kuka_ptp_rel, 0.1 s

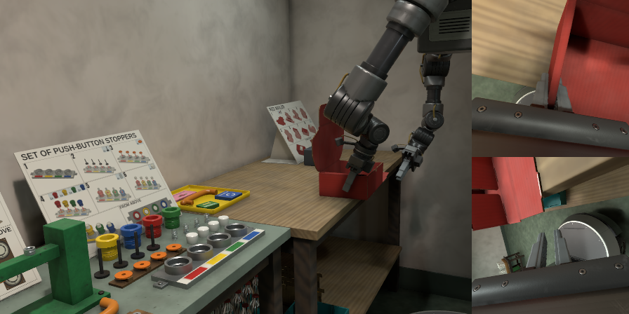R joints 29 55 -121 78 29 21 -68, 263 -330 732, 28 71 -64, 7 -68 -73, 14. L joints 32 17 -88 97 -48 -78 -44, 353 67 778, 40 2 -92, 2 -100 -2, 9. Torso joints 889. Base. Camera -69 1464 1160, 51 -84 -18, -86 -51 -5

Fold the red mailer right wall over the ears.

R: PTP_REL {A1 -0.03, A2 -1.48, A3 0.75, A4 -2.97, A5 -0.39, A6 1.39, A7 0.91}
R: GRIP(8.6)
L: GRIP(0.8)
